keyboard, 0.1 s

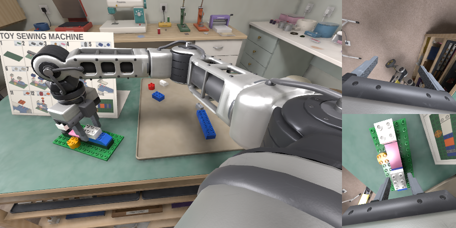R -243 341 304, 0 100 0, 31 0 95, 45. L -512 280 -250, 0 100 0, -5 0 100, 110. Base. Head -47 42. Camera 402, 0 67 74, 100 0 0

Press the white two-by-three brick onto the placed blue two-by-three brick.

R> x1
